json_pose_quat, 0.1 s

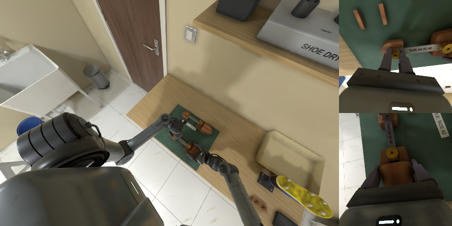R 388 11 29, -10 66 -74, 99 15 0, 81. L 360 173 59, 0 0 -100, -14 -99 0, 23. Base. Camera 198 46 903, 26 32 -91, 77 -64 0
{"right": {"position": [0.388, 0.011, 0.029], "rotation": [0.272, -0.607, -0.709, -0.232], "gripper": 0.081}, "left": {"position": [0.360, 0.173, 0.059], "rotation": [0.002, -0.997, 0.072, 0.000], "gripper": 0.023}, "base": [0.000, 0.000, 0.000]}

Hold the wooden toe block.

{"right": {"rotation": [0.272, -0.608, -0.709, -0.232], "gripper": 0.071}, "left": {"rotation": [0.002, -0.996, 0.089, 0.000], "gripper": 0.000}}
